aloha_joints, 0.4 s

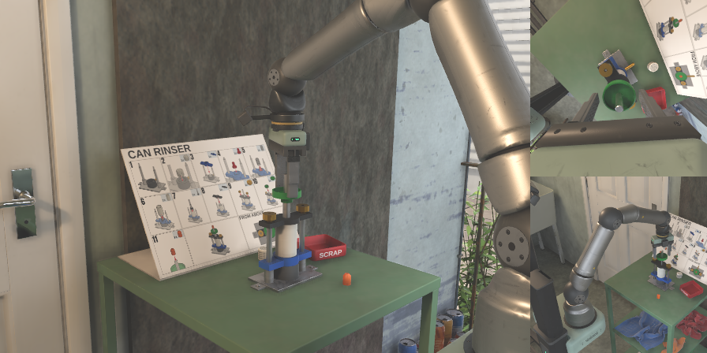R joints 19 27 16 92 -8 63 116, 571 -74 199, -1 0 -100, 88 -47 0, 73. Torso joints 533. Camera -201 701 450, 72 -67 -20, -68 -73 1
[0.338, 0.467, 0.271, 1.603, -0.138, 1.095, 2.028, 0.66, 0.533]

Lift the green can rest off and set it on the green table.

[0.340, 0.470, 0.267, 1.626, -0.135, 1.058, 2.031, 0.66, 0.533]
